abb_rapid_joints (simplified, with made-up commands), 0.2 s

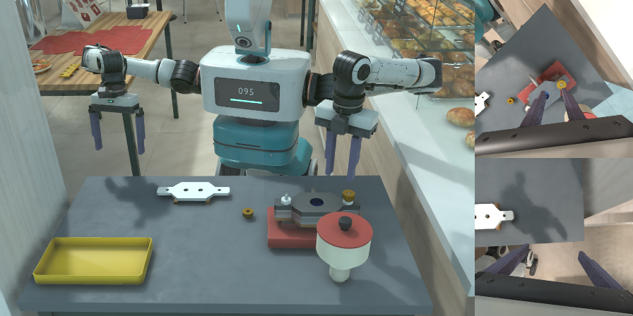R joints 146 80 -121 127 -73 98 -138, 343 -340 94, 14 1 -99, 8 -100 0, 128. L joints 132 54 -108 92 -65 106 21, 438 319 180, 0 -1 -100, 28 96 0, 42. Torso joints 192. Base. Camera 1384 386 788, -81 -27 -52, -31 95 -3
T_ROB_R: MoveAbsJ [145.9,79.9,-120.7,127.1,-73.3,98.3,-138.1], v10, fine, tool0;
T_ROB_R: g_MoveTo 128.0;
T_ROB_L: MoveAbsJ [132.5,54.0,-107.6,91.8,-64.8,106.2,21.3], v10, fine, tool0;
T_ROB_L: g_MoveTo 42.0;
Set_torso [192.1];
Set_base [0.0,0.0,0.0];

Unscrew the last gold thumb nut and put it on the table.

T_ROB_L: MoveAbsJ [131.9,55.9,-107.4,90.6,-66.6,107.8,13.9], v150, fine, tool0;
Set_base [-0.1,-0.1,0.0];
